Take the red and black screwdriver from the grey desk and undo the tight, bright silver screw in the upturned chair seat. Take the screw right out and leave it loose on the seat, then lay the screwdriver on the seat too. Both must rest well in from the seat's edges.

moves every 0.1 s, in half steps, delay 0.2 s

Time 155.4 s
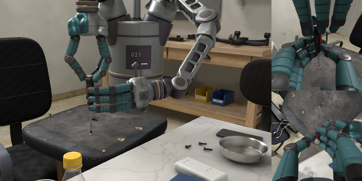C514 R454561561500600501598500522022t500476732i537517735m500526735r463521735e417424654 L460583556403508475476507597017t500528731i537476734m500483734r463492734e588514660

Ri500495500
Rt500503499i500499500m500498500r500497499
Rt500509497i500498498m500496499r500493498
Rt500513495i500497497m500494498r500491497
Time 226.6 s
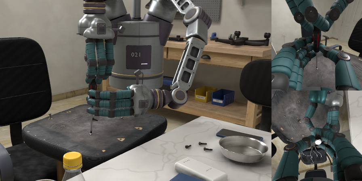C514 R460562562500600500551500414025t500479729i537500728m500532736r463519732e430417654 L460586558403497475475502597015t500524730i537476735m500480736r463488736e574511655

R493494504500426500500t500484502i500523504m500506498r500517502e471526494 L497506500502500496500
R489496502500428500500t500486503i500525505m500504499r500515502e473526494 L497506500502500496500
R487494501500428500500t500494502i500518503m500499500r500505501e476524494 L500506500503500495500
R486494499499428501500i500511502m500496500r500499501e476524494 L500508500
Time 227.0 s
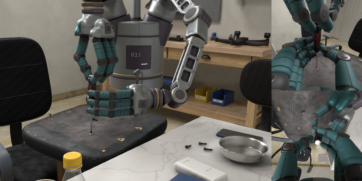C514 R458562562501600500588499453044t500466730i537521732m500538734r463534734e423420654 L459586557403498475475501597015t500523730i537476735m500480736r463488736e574510654

R486494499499428501500m500496500 L500508500502500496500
R487496501500430500500i500503501m500497500r500498500
R489498499500430500500 L501508501
R490498498500428500500r500499500
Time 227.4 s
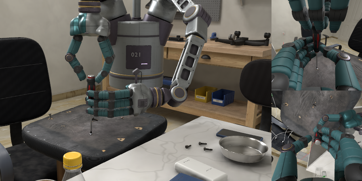C514 R455561562500600500600500507041t500464732i537532734m500534734r463534734e417423655 L459586557403500475475500597015t500523730i537476735m500480736r463488736e573509654

R493498498500434500500
R493498498499460501500
R500498500
L504508504
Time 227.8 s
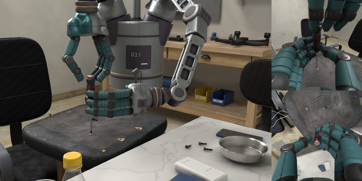C514 R453561561500600500586500551040t500465732i537532735m500533734r463533734e414426654 L459586557403500475475500597015t500524730i537476735m500480736r463489736e573509654

hold
Rt500502500i500498500m500498500r500498500
Ri500499500m500499500r500499500 L503508506i500513496m500515495r500516494
Rt500507498i500496499m500497499r500496499 L501510507
Rt500501500i500499500m500500501r500499500 Lt500474488
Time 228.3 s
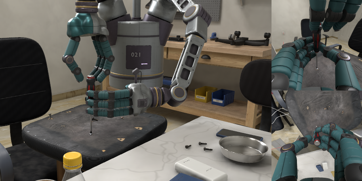C514 R453561561500600500586500551038t500465731i537532735m500532734r463532734e414426655 L459586557403500475475500597015t500523730i537476735m500480736r463489736e573508654

Rt500505498i500496499m500497499r500497499
Rt500499501i500500501m500499500r500500501
Rt500501500i500499500r500499500
Rt500505499i500497499m500497499r500497499
Rt500499501i500501500m500500501r500500501
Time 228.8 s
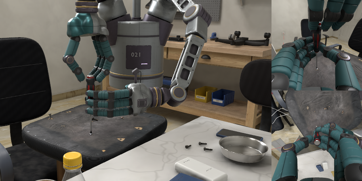C514 R453561561500600500586500551033t500469731i537529735m500530734r463530734e414426655 L459586557403500475475500597015t500523730i537476735m500480736r463488737e574509654

Rt500500501i500498500m500499500r500498500
Rt500502502i500497501m500497501r500497501
Rt500503501r500495500
Rt500504500i500495500m500496500r500495500
Rt500505500i500495500m500495500r500495500
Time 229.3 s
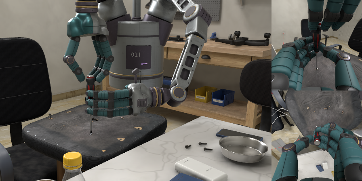C514 R453561561500600500586500551029t500471732i537526735m500528734r463527735e414426655 L459586557403500475475500597015t500523730i537476735m500480736r463488737e574509654

Rt500505500i500495500m500495500r500495500
Rt500505500i500495500m500495500r500495500
Rt500500499i500495500m500501500r500499500
Ri500495500
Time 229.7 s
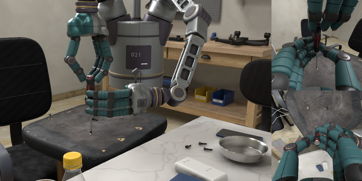C514 R454561561500600500586500551020t500475732i537521735m500524735r463522735e414426655 L458586557403500475475500597015t500523730i537476735m500480736r463488737e573509654

Rt500500499i500495500
Ri500495500
Rt500499501i500495500
Ri500495500
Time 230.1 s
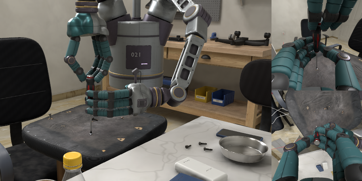C514 R453561561500600500586500551022t500475732i537515735m500525735r463522735e414426655 L458586557403500475475500597015t500523730i537476735m500480736r463488737e573509654

Rt500503499i500499499m500498499r500497499
Rt500506498i500499499m500496499r500496499
hold
Rt500505498r500495498
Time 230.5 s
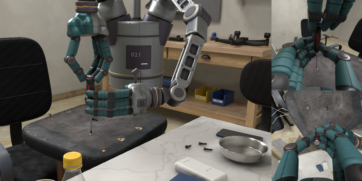C514 R453561561500600500586500551020t500476731i537511734m500524734r463521735e414426655 L458586557403500475475500597015t500523730i537476735m500480736r463488737e573509654

Rt500506498i500499499m500496499
Rr500495498 Lt500474487m500515495r500515493
Rt500507497i500498499m500495498r500494498
Rt500507498
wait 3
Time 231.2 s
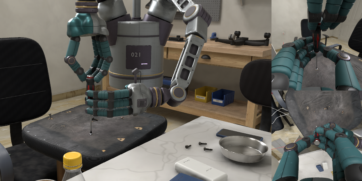C514 R453561561500600500586500551018t500477731i537509733m500523735r463521735e414426655 L458586557403500475475500597015t500523729i537476735m500480736r463488736e574509654

Rm500495499
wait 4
L504512504
L504514504
hold
L505516503t500479491i500516493m500519492r500519491
hold
hold
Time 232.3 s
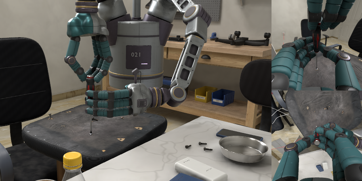C514 R453561561500600500586500551018t500477731i537509733m500523735r463521735e414426654 L458586557403500475475500597015t500523729i537476735m500480736r463489736e573509654

Rt500508497i500499500m500494498r500493498
Rt500511496i500497499m500492497r500491497
Rt500520491i500492497m500487495r500486495
Rt500524489i500491496m500485494r500483494
Ri500492497m500484495 L503518506
